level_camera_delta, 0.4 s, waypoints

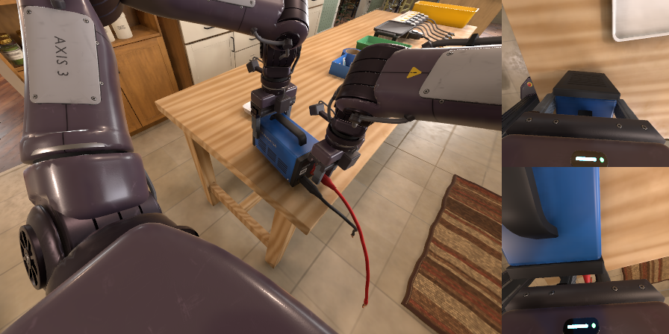R 181 387 290, -3 100 0, 84 2 54, 29. L 58 353 440, 0 100 0, 84 0 54, 90. Camera 425, 0 77 64, 100 0 0

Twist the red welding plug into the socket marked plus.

R499500499526499463471 L500499499500500500470
